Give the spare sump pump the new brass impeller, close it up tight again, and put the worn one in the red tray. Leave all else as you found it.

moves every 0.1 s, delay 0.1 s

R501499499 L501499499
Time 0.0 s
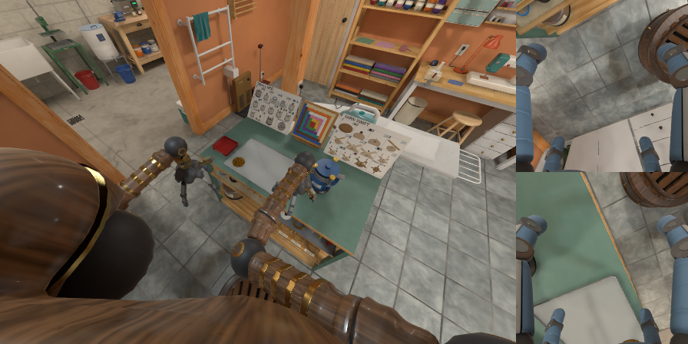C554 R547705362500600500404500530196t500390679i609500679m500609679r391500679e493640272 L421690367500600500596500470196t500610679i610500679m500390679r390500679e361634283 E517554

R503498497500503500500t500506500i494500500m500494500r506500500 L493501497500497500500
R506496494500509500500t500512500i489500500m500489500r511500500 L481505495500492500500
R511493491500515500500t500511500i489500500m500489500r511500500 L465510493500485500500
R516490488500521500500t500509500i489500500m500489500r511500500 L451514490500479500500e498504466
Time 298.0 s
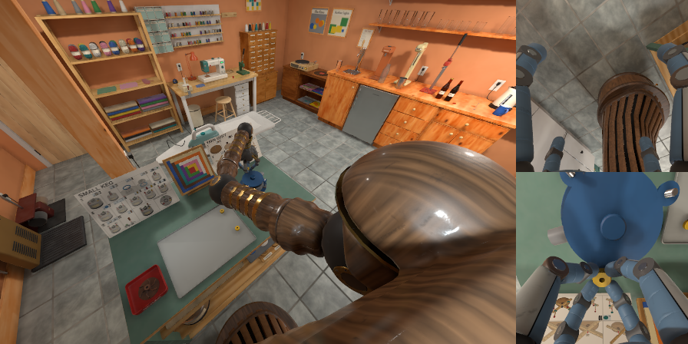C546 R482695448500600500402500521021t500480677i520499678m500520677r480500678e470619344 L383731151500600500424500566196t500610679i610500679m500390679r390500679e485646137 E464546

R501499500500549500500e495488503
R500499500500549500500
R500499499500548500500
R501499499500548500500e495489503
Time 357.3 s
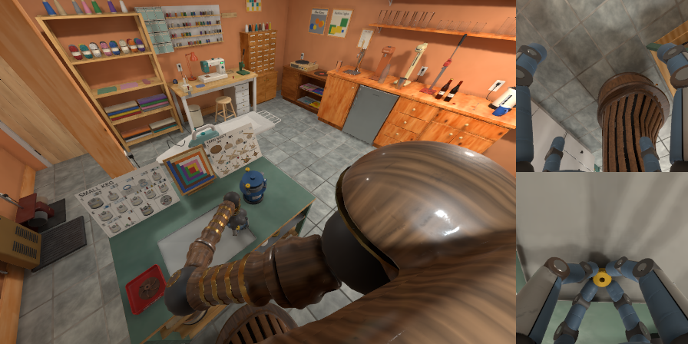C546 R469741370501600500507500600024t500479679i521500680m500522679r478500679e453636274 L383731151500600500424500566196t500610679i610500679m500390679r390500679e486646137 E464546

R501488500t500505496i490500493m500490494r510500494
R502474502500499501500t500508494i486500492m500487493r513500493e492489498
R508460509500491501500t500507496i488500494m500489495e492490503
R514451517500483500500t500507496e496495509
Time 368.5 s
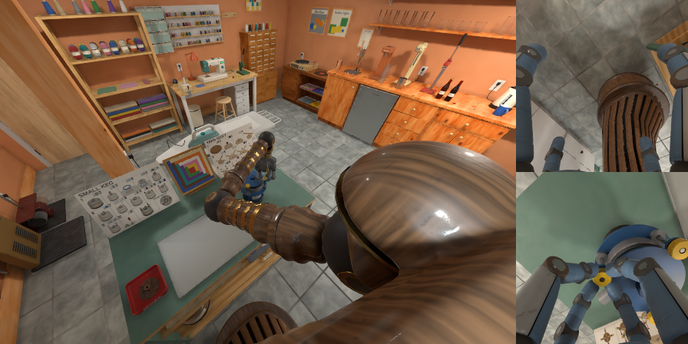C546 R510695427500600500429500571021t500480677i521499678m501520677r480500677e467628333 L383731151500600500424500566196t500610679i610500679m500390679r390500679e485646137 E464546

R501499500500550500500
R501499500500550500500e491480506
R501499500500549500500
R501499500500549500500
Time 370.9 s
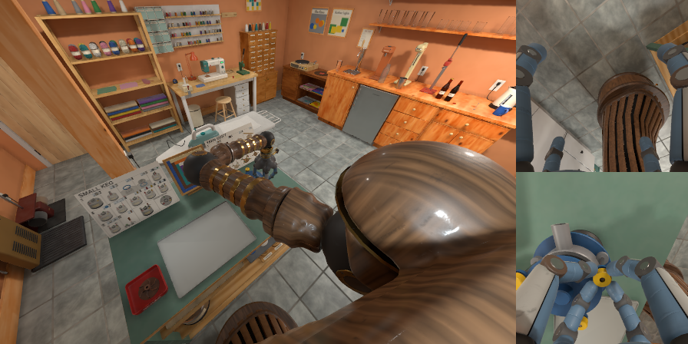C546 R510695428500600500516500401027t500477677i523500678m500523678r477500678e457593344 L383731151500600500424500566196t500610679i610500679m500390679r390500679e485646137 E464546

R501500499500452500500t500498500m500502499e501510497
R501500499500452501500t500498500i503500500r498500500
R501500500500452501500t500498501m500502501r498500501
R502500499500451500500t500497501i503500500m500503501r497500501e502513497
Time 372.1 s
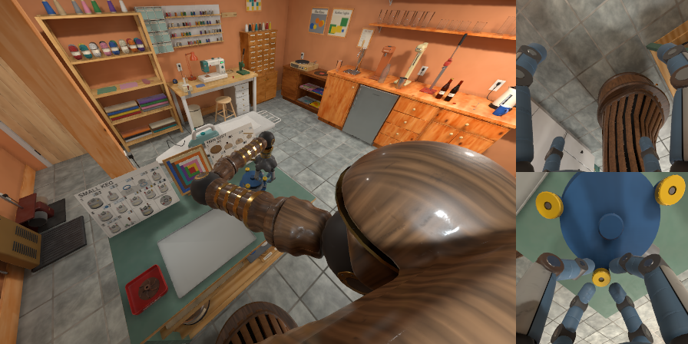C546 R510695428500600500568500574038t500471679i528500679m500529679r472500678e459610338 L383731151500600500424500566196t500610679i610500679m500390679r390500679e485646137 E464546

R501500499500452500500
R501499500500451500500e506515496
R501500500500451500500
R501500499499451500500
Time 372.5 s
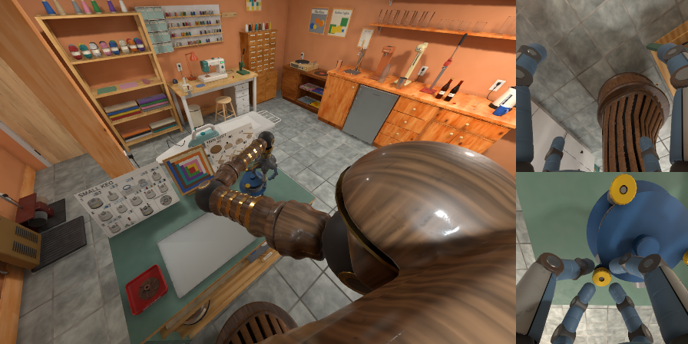C546 R510694428501600500500500600038t500471679i528500679m500529679r472500678e461617336 L383731151500600500424500566196t500610679i610500679m500390679r390500679e485646137 E464546

R501500499499451500500e509517496
R501499500500450501500
R502499500500449501500e511518496
R502500499500449500500
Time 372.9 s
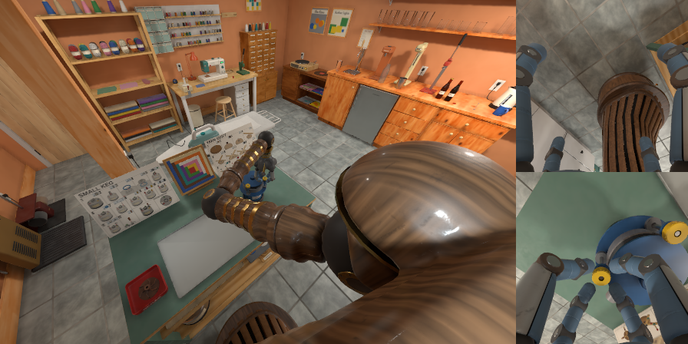C546 R510695427500600500431501572038t500471679i528500679m500529679r472500678e465625334 L383731151500600500424500566196t500610679i610500679m500390679r390500679e485646137 E464546

R501500499500449500500e513519496
R501500499500449501500
R501500500500449501500e515518497
R502500500500449501500
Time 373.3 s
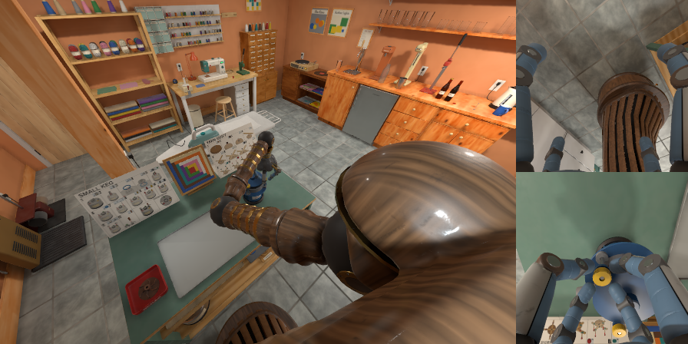C546 R510695427500600500400500502038t500471679i528500679m500529679r472500678e471634332 L383731151500600500424500566196t500610679i610500679m500390679r390500679e485646137 E464546

R501500499500449501500t500505500i495500500m500495500r504500500e516518497
R501500499500448500500t500511500i490500500m500489500r510500500
R501499500500457500500t500502499i497500499m500496499r503500499e515514498
R501500499500478501500t500506497i491500496m500491496r509500496
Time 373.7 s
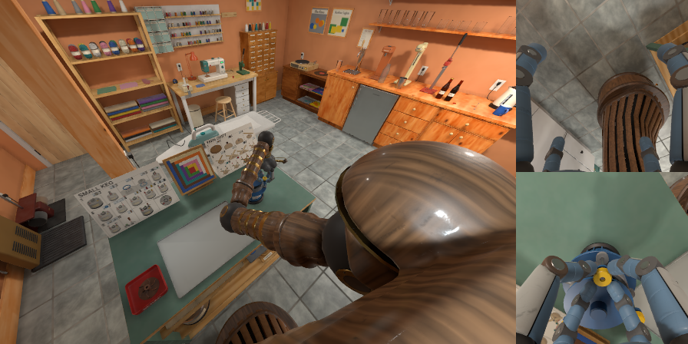C546 R510694427501600500427500431025t500478679i523500679m500523680r477500679e478642330 L383731151500600500425500566196t500610679i610500679m500390679r390500679e485646137 E464546

Rt500501500i499500500m500498499r503500500
Rt500498501i501500501m500501500r498500501
Rt500501499i496500498m501495498r503500499
R501500499500511500500t500506496i489500494m501489494r509500495
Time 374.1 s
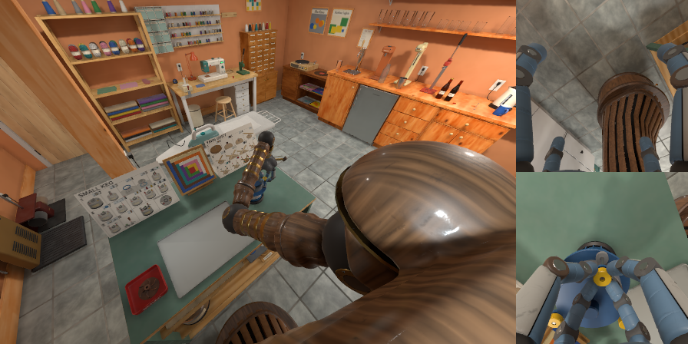C546 R510694427500600500436500423026t500477679i523500679m500523679r478500678e480644330 L383731151500600500424500566196t500610679i610500679m500390679r390500679e485646137 E464546

R501500500500532500500t500509495i486500492m500486492r512500493e488488502
R501499500500547500500t500507496m500487493
R501498500500552500500i488501494m499488494e481480504
R501498500500552499500
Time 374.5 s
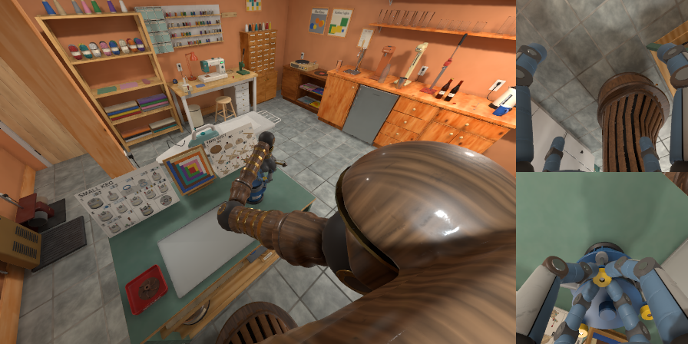C546 R510695427500600500406500465021t500480677i521499677m501520677r480501677e476640330 L383731151500600500424500566196t500610679i610500679m500390679r390500679e485646137 E464546

R501498500500551499500t500506497r510499495e483479504
R501498499500551500500i488502494m498488494
R501499499500551500500e486479505
R501499500500551499500
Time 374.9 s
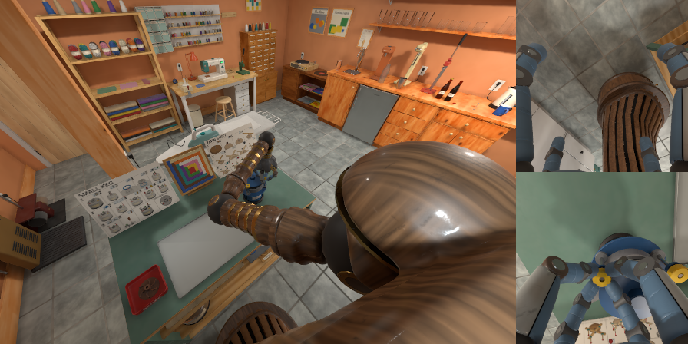C546 R510695427500600500409500542021t500479677i521499677m500520677r480500677e469631332 L383731151500600500424500566196t500610679i610500679m500390679r390500679e485646137 E464546

R501498500500551499500e488480506
R501498500500551500500
R501499500500550500500e490480506
R501499500500549500500
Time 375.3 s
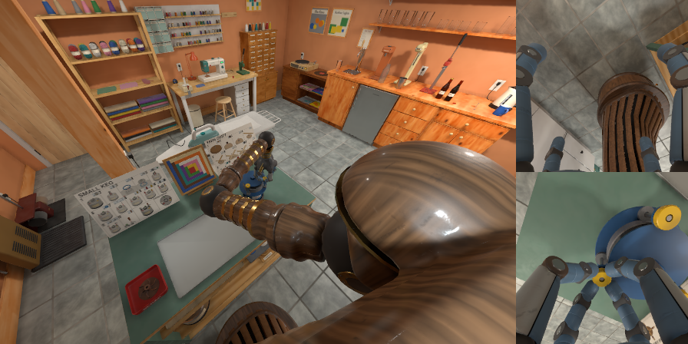C546 R510695427500600500465500594021t500479677i521499677m500520677r480500677e464622335 L383731151500600500425500566196t500610679i610500679m500390679r390500679e485646137 E464546

R501499500500549500500
R501498500500549500500e493481506
R501499500500549500500
R501499500500549500500
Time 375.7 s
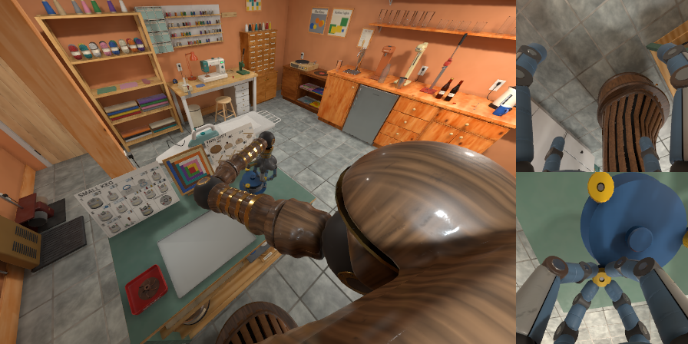C546 R510695427500600500539500592021t500479677i520499677m500520677r480500677e460614337 L383731151500600500424500566196t500610679i610500679m500390679r390500679e485646137 E464546

R501498499500549500500e495483505
R501499499500548500500
R501499500500548500500e497485505
R501498500500549500500
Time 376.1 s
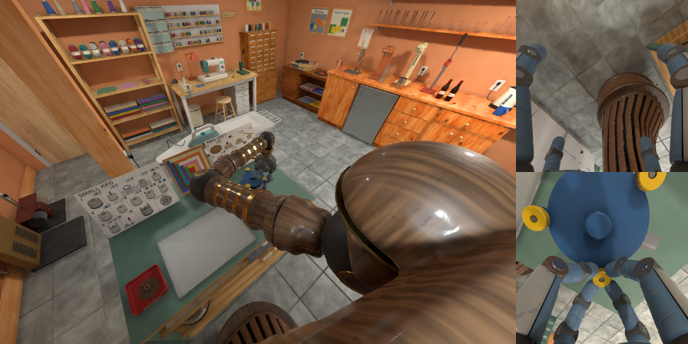C546 R510695427500600500591500542021t500479677i520499677m500520677r480500677e458607339 L383731151500600500424500566196t500610679i610500679m500390679r390500679e485646137 E464546

R501499500500549500500e497485505
R501499500500549499500
R501499500500549499500i489503494r511499494e498486504
R501499500500549500500
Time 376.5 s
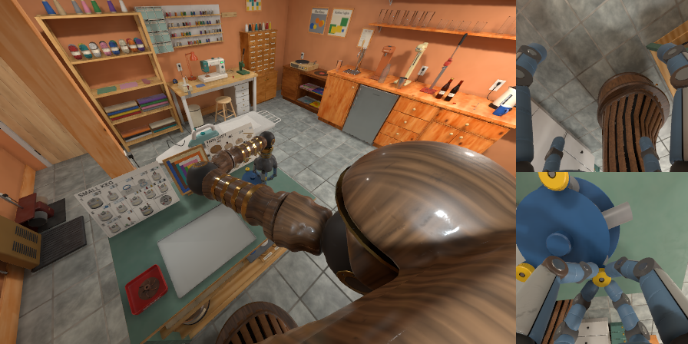C546 R510695427500600500595500468021t500479677i520500677m499520677r479500677e457601341 L383731151500600500424500566196t500610679i610500679m500390679r390500679e485646137 E464546

R501499500500549500500
R501498500500548500500e499488504
R501499500501547500500
R501499500501547500500t500504498i494501496m500493496r507499496e499490503
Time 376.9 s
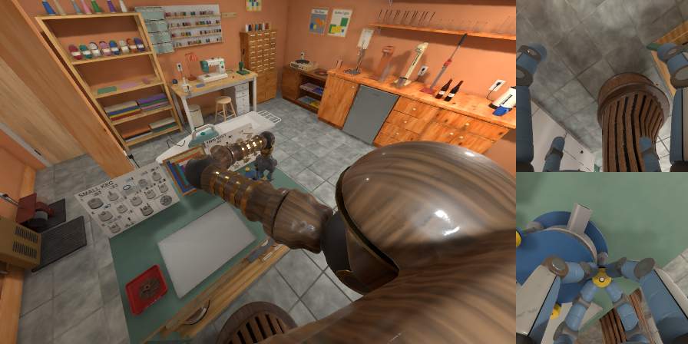C546 R510695427500600500549500413021t500479677i520500677m499520678r479500677e457596343 L383731151500600500424500566196t500610679i610500679m500390679r390500679e485646137 E464546

R501498500500547500500t500501500i499500500m500499500r501500500
R501499500500540500500t500499500i501500500m500501500r499500500e501491505
R501499500500507500500t500498500i501500500m500501500r499500500
R501499499500471500500t500497499i502500499m500501499r498499499
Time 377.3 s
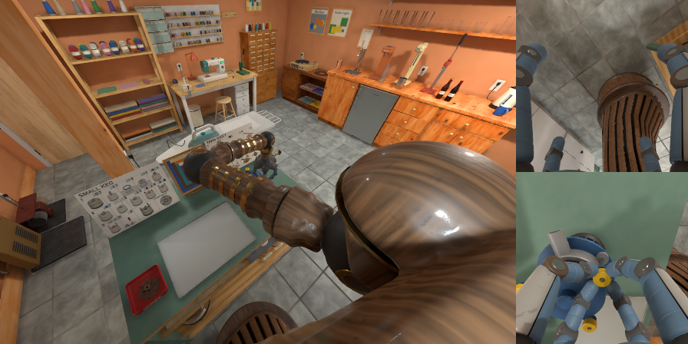C546 R510695427500600500491500400024t500479677i522500678m500522678r478500678e457591345 L383731151500600500424500566196t500610679i610500679m500390679r390500679e485646137 E464546

R501500499500455500500t500497500i502500500m500502500r497500500e500510496
R501500499500453500500i503500500m500503499r497500500
R501500499500453500500e501510497
R501500500500452500500t500498500i503500500m500503500r498500500
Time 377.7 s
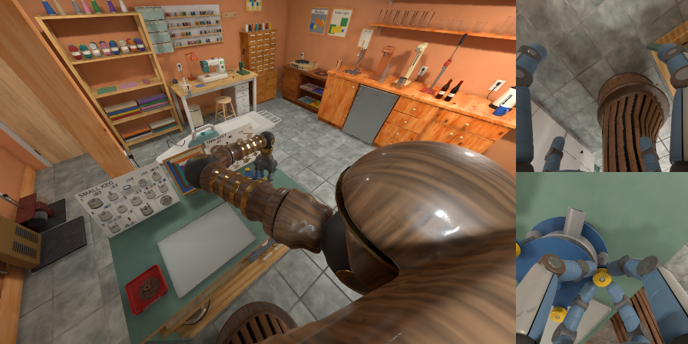C546 R510695427500600500554500416030t500476677i524501678m499525678r475499678e457595343 L383731151500600500424500566196t500610679i610500679m500390679r390500679e485646137 E464546

R501499500500451500500t500497501i503500501m501503501r498500501
R502500499500451500500t500497501r498500501e502511498
R501499499500452501500i502499501r498500501
R501500499500452501500t500498501m500501501
